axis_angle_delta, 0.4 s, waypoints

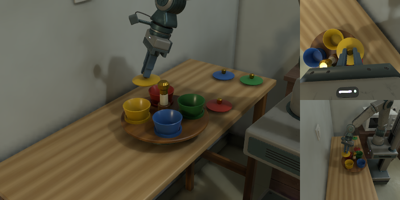R 476 299 166, 19 32 -93, 85 -52 -1, 17. Camera -190 932 574, 63 -61 -48, -71 -70 -5

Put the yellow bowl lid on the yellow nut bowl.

position: -2.8 7.2 -1.5; rotation: 0.02 0.05 1.00 5.7; gripper: 0.0
